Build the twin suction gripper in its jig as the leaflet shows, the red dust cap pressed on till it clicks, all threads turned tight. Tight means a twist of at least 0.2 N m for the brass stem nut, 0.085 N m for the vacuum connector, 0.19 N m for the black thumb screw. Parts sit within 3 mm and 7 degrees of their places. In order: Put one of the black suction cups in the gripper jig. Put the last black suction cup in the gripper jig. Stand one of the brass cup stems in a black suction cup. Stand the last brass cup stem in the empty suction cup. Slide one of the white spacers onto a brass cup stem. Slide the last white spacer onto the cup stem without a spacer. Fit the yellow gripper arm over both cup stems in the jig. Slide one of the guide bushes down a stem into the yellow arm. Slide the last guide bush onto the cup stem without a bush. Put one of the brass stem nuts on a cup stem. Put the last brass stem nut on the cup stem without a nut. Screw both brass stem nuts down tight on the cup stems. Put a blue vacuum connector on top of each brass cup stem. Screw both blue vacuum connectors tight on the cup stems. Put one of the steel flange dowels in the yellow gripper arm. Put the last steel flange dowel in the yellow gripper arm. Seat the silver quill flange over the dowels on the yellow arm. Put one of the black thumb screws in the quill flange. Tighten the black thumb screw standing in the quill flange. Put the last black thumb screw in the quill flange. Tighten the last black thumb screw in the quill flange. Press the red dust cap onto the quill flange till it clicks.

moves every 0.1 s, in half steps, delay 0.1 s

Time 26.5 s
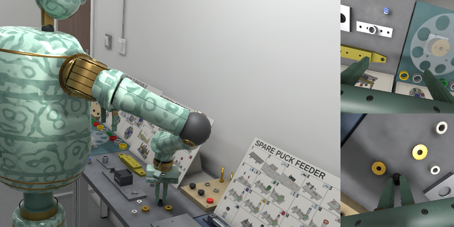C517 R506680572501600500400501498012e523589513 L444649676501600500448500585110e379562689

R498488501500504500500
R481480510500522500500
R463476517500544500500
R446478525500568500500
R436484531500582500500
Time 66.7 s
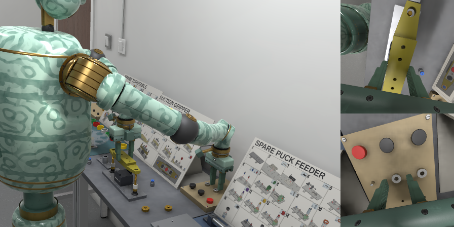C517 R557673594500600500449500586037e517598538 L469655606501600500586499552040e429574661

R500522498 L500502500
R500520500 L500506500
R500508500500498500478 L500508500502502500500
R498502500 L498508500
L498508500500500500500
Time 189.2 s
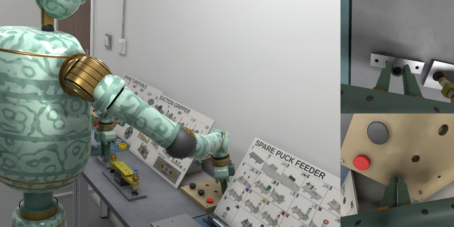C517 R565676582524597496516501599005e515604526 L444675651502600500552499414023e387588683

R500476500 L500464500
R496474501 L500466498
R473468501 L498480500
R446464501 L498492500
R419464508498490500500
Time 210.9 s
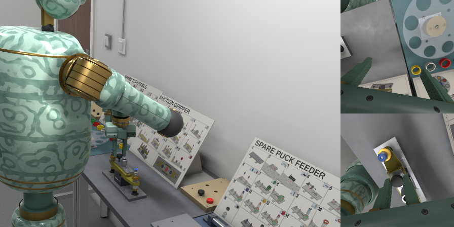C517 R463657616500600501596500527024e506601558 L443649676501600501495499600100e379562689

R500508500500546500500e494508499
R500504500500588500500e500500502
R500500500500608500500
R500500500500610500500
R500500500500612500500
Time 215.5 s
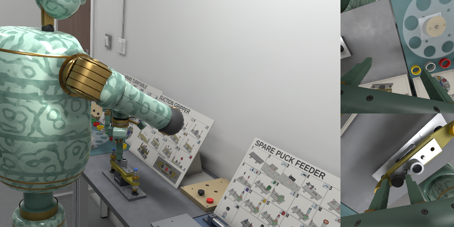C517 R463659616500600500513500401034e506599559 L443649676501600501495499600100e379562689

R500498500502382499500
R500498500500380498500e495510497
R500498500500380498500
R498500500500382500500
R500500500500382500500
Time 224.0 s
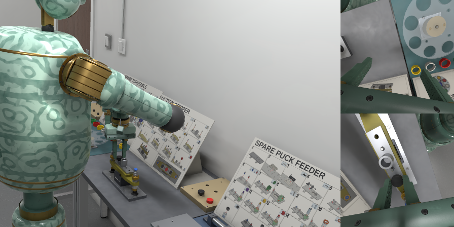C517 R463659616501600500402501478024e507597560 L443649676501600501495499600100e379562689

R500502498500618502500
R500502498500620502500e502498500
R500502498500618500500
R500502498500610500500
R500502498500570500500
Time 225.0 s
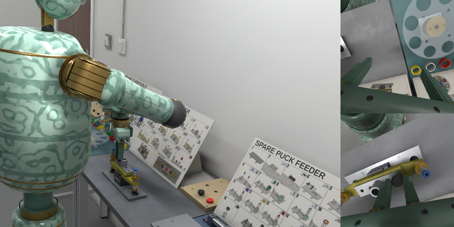C517 R463659616500600500465500593024e508594561 L443649676501600501495499600100e379563689

hold
hold
hold
R498498500500492500500
R498498500500450500500
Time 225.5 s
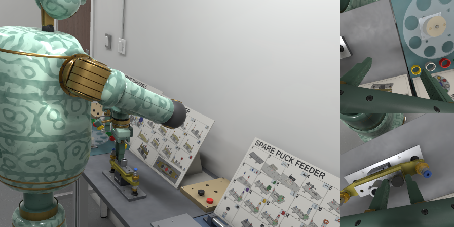C517 R464659616500600500464500593034e508594561 L443649676501600501495499600100e379563689

R500498500502406500500e497510495
R500498500502386500500
R498500500500382500500
R498500500500382498500
R500500500500382498500e495512497
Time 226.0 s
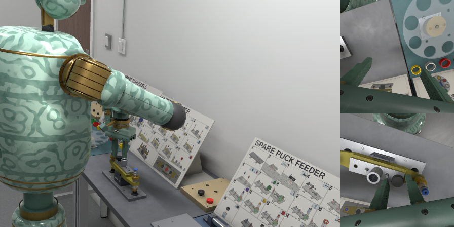C517 R463659616500600500408500539034e508596560 L443649676501600501495499600100e379563689

R500500498500382500500
R500500498500380500500
R500498500500382498500
R498498500500380498500
R498500500500380500500e495512497
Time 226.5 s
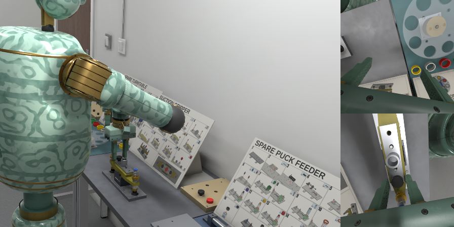C517 R464659616500600501424501435034e507598559 L443649676501600501495499600100e379563689

R500500500500382500500
R500498500500382498500
R498500500500382498500
R498500500500382500500
R500500500500382500500e496512493
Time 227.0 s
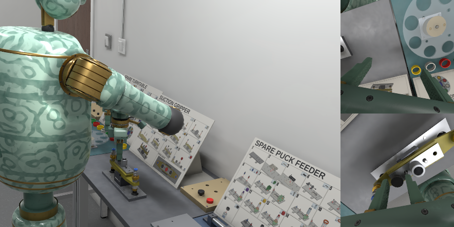C517 R463659616501600500525500403034e506600559 L443649676501600501495499600100e379563689

R500498498500382500500
R500498498500382500500
R500500500502382500500
R500500500502380500500
R498500500500380500500e495510497
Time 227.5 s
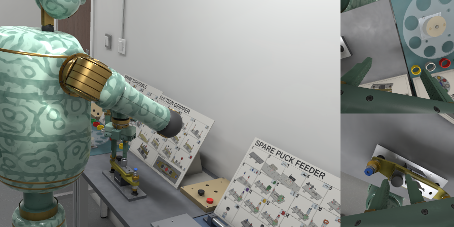C517 R463659616500600500598500478034e506601558 L443649676501600501495499600100e379562689

R498498500500390498466
R500498500500432498500
R500500500500476500500
hold
R500500498500508500500
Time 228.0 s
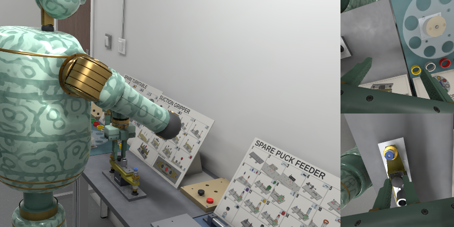C517 R463659616500600500586500552024e505603558 L443649676501600501495499600100e379562689

R500500498500550500500
R500500498500594500500
R500500498500614500500e502498500
R500500498500618500500
R500500500500618500500
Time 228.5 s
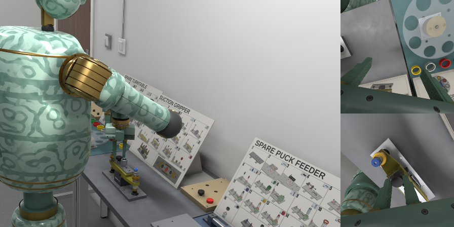C517 R463659616500600500600500496024e505602558 L443649676501600501495499600100e379562689

R500500500500620500500
R500500500500618500500
R500500500500618500500e500500500
R500500500500620500500
R499500498500618500500
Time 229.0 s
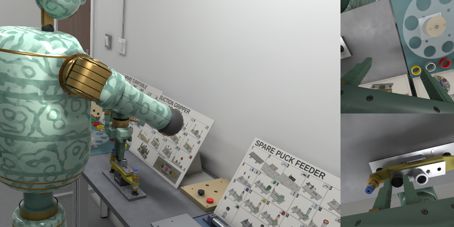C517 R463659616501600500541500409024e506600559 L443649676501600501495499600100e379562689

R498500500500618500500
R500500500500620500500
R500500500502620500500e502498499
R500500500502618500500
R500500500500618500500
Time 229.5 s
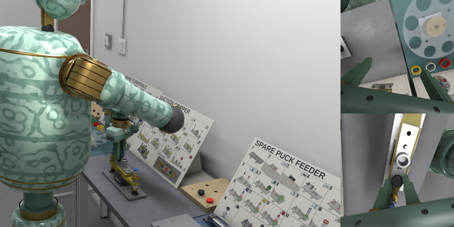C517 R463659616501600500436501423024e507598559 L443649676501600501495499600100e379562689

R500500500500618500500
R500500500500618500500
R500500500500618500500e502498499
R500500498502620500500
R500500498502618500500
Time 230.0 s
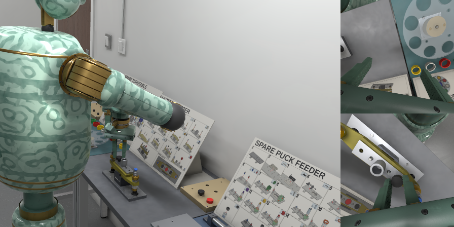C517 R463659616501600500403501522024e508596560 L443649676501600501495499600100e379562689

R500500498500618502500
R500502500500612502500
R500502500500570500500
R500500498500524500500
hold
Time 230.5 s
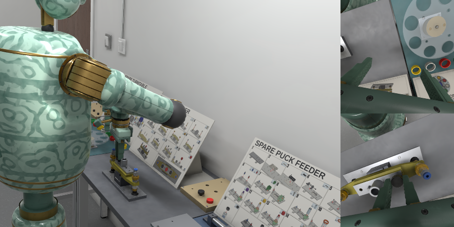C517 R463659616500600500464500593024e508594561 L443649676501600501495499600100e379563689

hold
R500500498500500500510
hold
R500500500
hold
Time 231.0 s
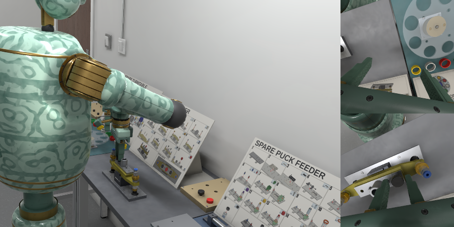C517 R464659616500600500464500593034e508594561 L443649676501600501495499600100e379563689

R498500500500490500500
R498500500500450500500e497510495
R500498500500406500500
R500498500500386500500
R499500498500382500500
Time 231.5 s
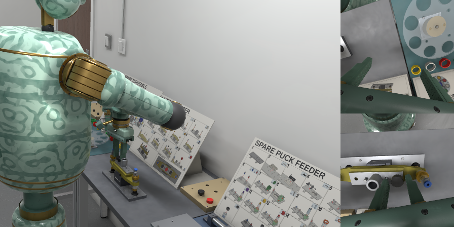C517 R464659616500600500426500567034e508596561 L443649676501600501495499600100e379562689

R498500500500382500500
R500500500500382500500e497512495
R500498500500382500500
R500498500502382499500
R500500500502380499500
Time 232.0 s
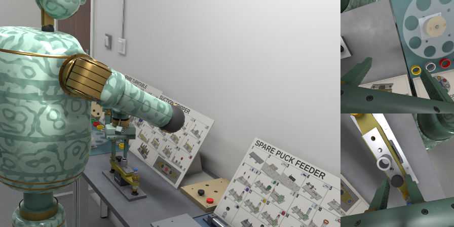C517 R463659616500600500407500464034e507598560 L443649676501600501495499600100e379563689

R500500498500380500500
R500500500500382500500e495510497
R498500500500382498500
R498500500500380498500
R498498500500382500500
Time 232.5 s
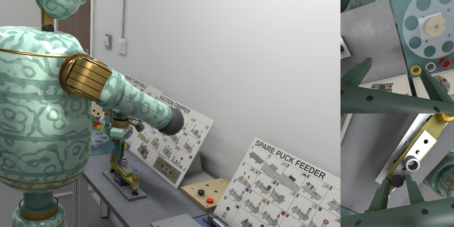C517 R463660616500600500491500400034e507599559 L443649676501600501495499600100e379562689

R500498500500382500500e497510495
R500500498500382500500
R500500498500382500500
R500498500502382499500
R498498500502382500500
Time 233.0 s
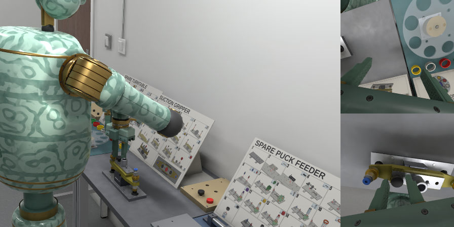C517 R464659616500600500585500448034e506601558 L443649676501600501495499600100e379563689

R498500500500382500500e495510497
R500500500500380500500
R500500500500390498467
R500500498500430498500
R498498500500474500500
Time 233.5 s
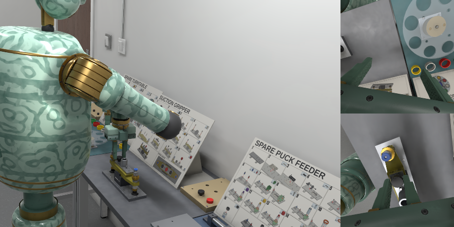C517 R463659616501600500586499550024e505603558 L443649676501600501495499600100e379562689

hold
R500498500500510500500
R500500500500550500500
R500500498500594500500e502500499
R500500498500614500500
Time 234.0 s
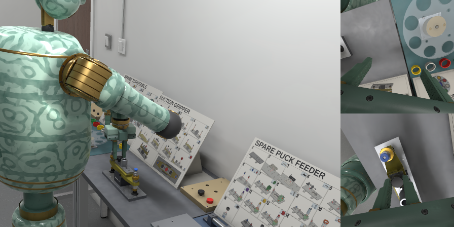C517 R463659616501600500596499529024e505602558 L443649676501600501495499600100e379562689

R500500498500618500500
R500500500500618500500
R498500500500618500500e502496500
R498500500502620500500
R498500500502618500500
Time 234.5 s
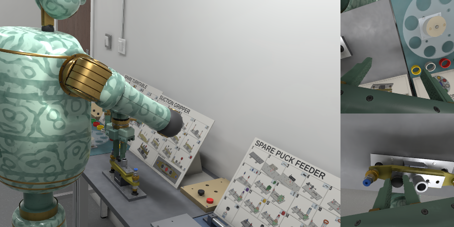C517 R464659616501600500569500428024e506601559 L443649676501600501495499600100e379563689

R498500500500618502500
R498500500500618502500e502498500
R500500500500620500500
R500500500500620500500
R500500500500618500500
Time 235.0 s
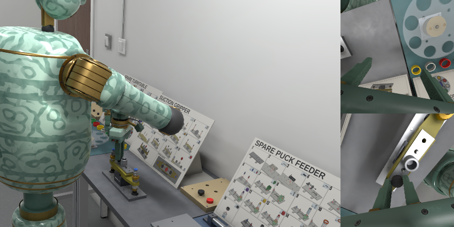C517 R463660616501600500455500411024e507599559 L443649676501600501495499600100e379563689

R500500500500618500500e502496499
R500500500502618500500
R500500500502618500500
R500500500500620500500
R500500500500620500500
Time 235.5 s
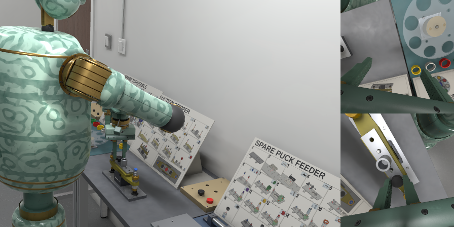C517 R463660616501600501401501489024e507597560 L443649676501600501495499600100e379563689

R500500500500620500500e502498500
R500500500500618500500
R500500498502618500500
R500500498502612500500
R500500498500570500500
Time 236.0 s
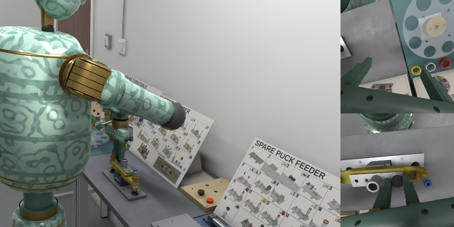C517 R463660616501600500445500584024e508596561 L443649676501600501495499600100e379563689

R500500500500526502500
hold
hold
R500500498500500498510
hold
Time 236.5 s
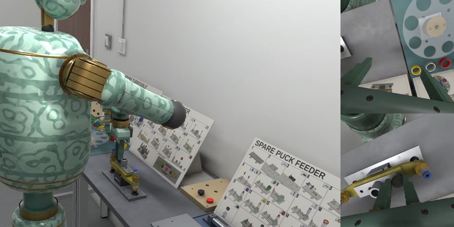C517 R463660616500600500464500593024e508595561 L443649676501600501495499600100e379563689

hold
hold
R500498500500474500500
R500498500500430500500e497510495
R500498500500398500500
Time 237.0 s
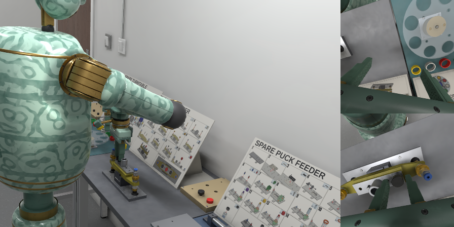C517 R464660616501600500451500587034e508595561 L443649676501600501495499600100e379563689

R498498500500388500500
R498498500500386500500
R498498500500386500500
R500500500500386500500
R500500500500386500500e495512495
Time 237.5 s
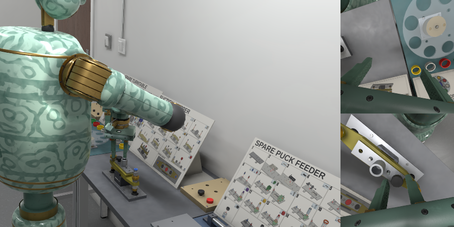C517 R463659616500600500400500501034e508597560 L443649676501600501495499600100e379563689

R500498500500388500500
R499500498500388498500
R500500500500386498500
R500500500500386500500
R500498500500388500500e497510495
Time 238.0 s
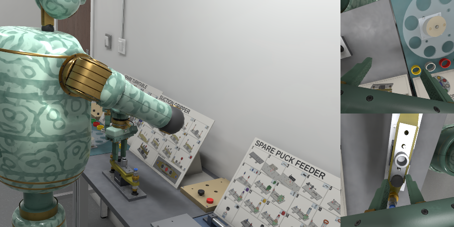C517 R463659616500600500450500413034e507598559 L443649676501600501495499600100e379562689

R498498500500388500500
R498500500500386498500
R500500500502386499500
R500500498500388500500
R500498498500388500500e497510495
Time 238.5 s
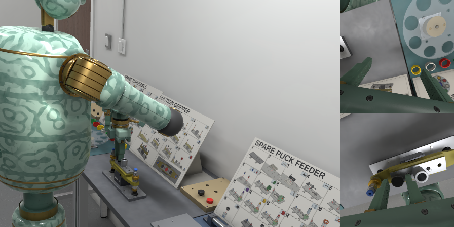C517 R463659616500600501551500414034e506600559 L443649676501600501495499600100e379563689

R498498500500388500500
R498500500500388500500
R500500500500388500500
R500500500502386500500
R500498500502412500467
